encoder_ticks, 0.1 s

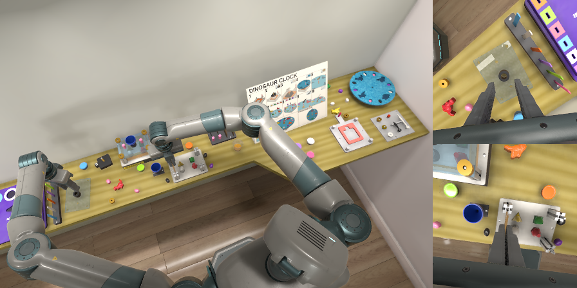R joints 90 -5 -93 74 -90 87 -98, 599 154 942, 0 0 -100, -6 -100 0, 2. L joints 99 56 -113 63 -78 78 -29, 670 586 935, 0 0 -100, 55 83 0, 42. Torso joints 711. Base. Camera 61 143 2041, 44 -16 -88, -40 -92 -3
3068,1994,988,2889,1024,3034,935,2,3180,2687,758,2766,1158,2941,1719,42,711,0,0,2048

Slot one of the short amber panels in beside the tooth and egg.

3060,1992,982,2886,1018,3028,935,0,3180,2687,758,2765,1158,2941,1719,42,711,0,0,2048
